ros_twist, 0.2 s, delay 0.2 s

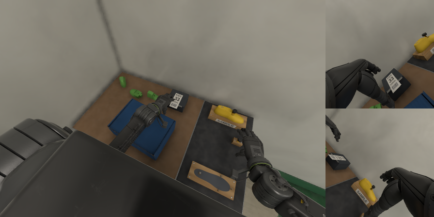R 406 -172 247, 44 12 -89, 86 23 45, 81, tips 13 -11 103, 17 89 104, 4 89 105, -11 90 102, -24 88 86. L 482 169 191, 41 -6 -91, -90 12 -41, 75, tips 13 4 105, 18 -82 106, 3 -85 105, -10 -83 102, -23 -81 89. Base. Head 25 57. Camera 115 28 781, 49 23 -84, 43 -90 0

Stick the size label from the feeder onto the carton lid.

right_twist: {linear: {x: 0.000, y: 0.000, z: 0.000}, angular: {x: 0.00, y: 0.00, z: 0.00}}
right_gripper: {position: 0.081}
right_thumb: {thumb_x: 0.000, thumb_y: 0.000, thumb_z: 0.000}
right_index: {index_x: 0.000, index_y: 0.000, index_z: 0.000}
right_middle: {middle_x: 0.000, middle_y: 0.000, middle_z: 0.000}
right_ring: {ring_x: 0.000, ring_y: 0.000, ring_z: 0.000}
right_little: {little_x: 0.000, little_y: 0.000, little_z: 0.000}
left_twist: {linear: {x: 0.131, y: 0.000, z: -0.118}, angular: {x: -0.01, y: 0.05, z: 0.20}}
left_gripper: {position: 0.066}
left_thumb: {thumb_x: 0.001, thumb_y: -0.007, thumb_z: 0.002}
left_index: {index_x: 0.000, index_y: 0.000, index_z: 0.000}
left_middle: {middle_x: 0.000, middle_y: 0.006, middle_z: 0.000}
left_ring: {ring_x: 0.000, ring_y: 0.000, ring_z: 0.000}
left_little: {little_x: 0.000, little_y: 0.000, little_z: 0.000}
cmd_vel: {linear: {x: 0.000, y: 0.000}, angular: {z: 0.00}}
head: {pan: 0.00, tilt: 0.00}
